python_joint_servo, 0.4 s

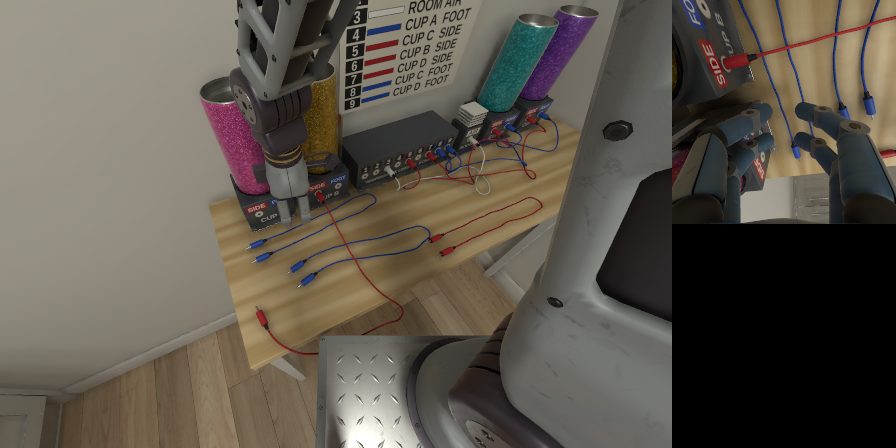R joints -40 17 127 -1 33 -153, 632 278 78, 5 3 -100, -97 -25 -6, 22, tips 18 -19 147, 18 19 146, -18 19 147, -18 -20 147. Torso joints 353. Base. Head 0 55. Camera 304 190 493, 58 0 -82, 0 -100 0
arm.servo_j([-0.706, 0.292, 2.211, -0.022, 0.578, -2.673])
arm.gripper.move(0.022)
arm.move_thumb(0.018, -0.019, 0.147)
arm.move_index(0.018, 0.019, 0.146)
arm.move_middle(-0.018, 0.019, 0.147)
arm.move_ring(-0.018, -0.020, 0.147)
torso.move(0.353)
base.move(0.000, 0.000, 0.000)
head.move(0.000, 0.957)

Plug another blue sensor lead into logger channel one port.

arm.servo_j([-0.853, 0.355, 2.164, -0.041, 0.551, -2.790])
arm.gripper.move(0.023)
arm.move_thumb(0.018, -0.019, 0.146)
arm.move_index(0.018, 0.020, 0.146)
arm.move_middle(-0.018, 0.020, 0.147)
